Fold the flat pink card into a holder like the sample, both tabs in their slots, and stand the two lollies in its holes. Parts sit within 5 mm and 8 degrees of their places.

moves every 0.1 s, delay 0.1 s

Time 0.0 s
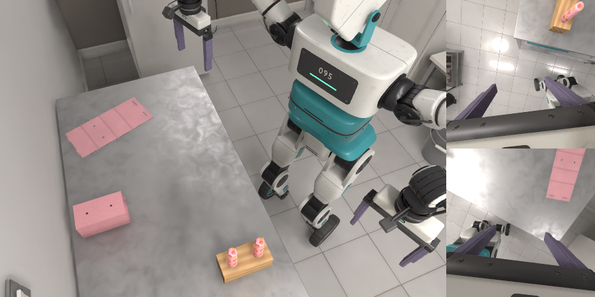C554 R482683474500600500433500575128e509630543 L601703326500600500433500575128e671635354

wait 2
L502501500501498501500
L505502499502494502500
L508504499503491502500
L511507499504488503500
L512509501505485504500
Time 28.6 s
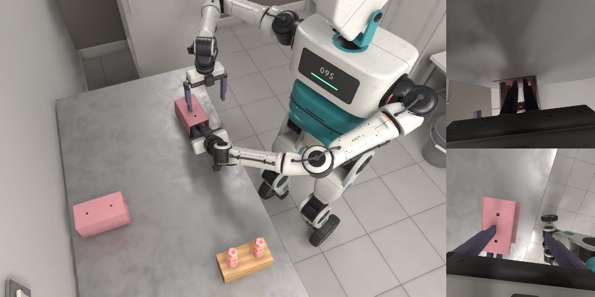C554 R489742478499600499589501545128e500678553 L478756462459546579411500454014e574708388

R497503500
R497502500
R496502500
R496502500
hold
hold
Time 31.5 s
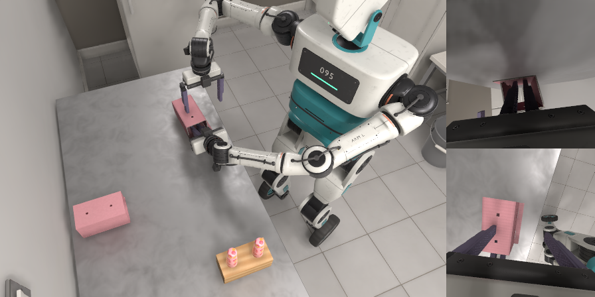C554 R487742477500600500589500545128e498679551 L478756462459546579411500454014e574708388

hold
hold
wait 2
R498502500501500499492
hold
hold
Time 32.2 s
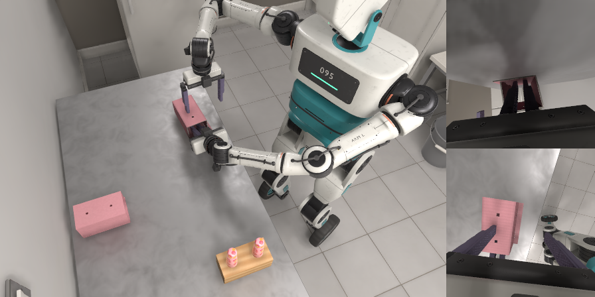C554 R487742477500600500589500545128e498679551 L478756462459546579411500454014e574708388

R497503500500500499500
hold
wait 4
R498504501
R501507502
R503510504
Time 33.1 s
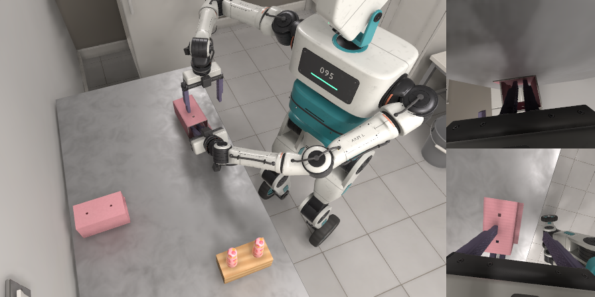C554 R487742477500600500589500545120e498679551 L478756462459546579411500454014e574708388

R505513505
R507515506
R507515507
hold
hold
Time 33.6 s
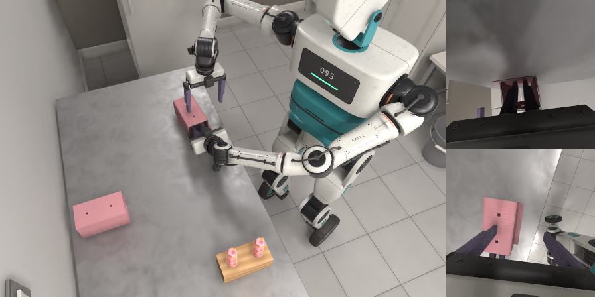C554 R488743477495600497589506545123e500677554 L478756462459546579411500454014e574707388

hold
R504508504 L501519496
R501502502 L501510495
R498491501 L505499487
R497480499 L512488477496501498500
